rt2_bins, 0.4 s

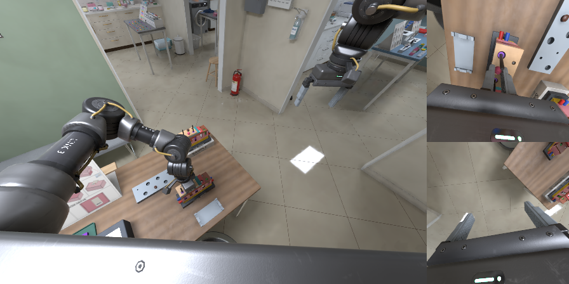R 560 -337 1315, 0 0 -100, 0 100 0, 110. L 376 137 947, 0 0 -100, 79 61 0, 14. Base. Camera 126 3 1621, 62 3 -78, 4 -100 0

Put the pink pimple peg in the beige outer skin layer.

0 128 128 128 128 128 128 0 128 128 127 128 128 128 187 128 128 128
